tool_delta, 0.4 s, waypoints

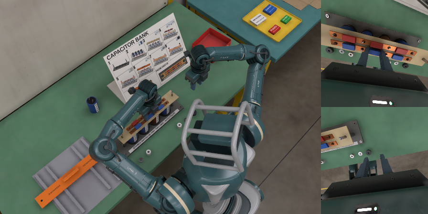R 144 1223 866, 1 100 0, 70 -1 71, 33. L -69 1281 741, -1 100 -1, 71 1 71, 31. Base. Camera 1394, -1 85 52, 100 1 0

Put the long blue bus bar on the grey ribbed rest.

R500500500500500500500 L500500460500500501469 B500500500
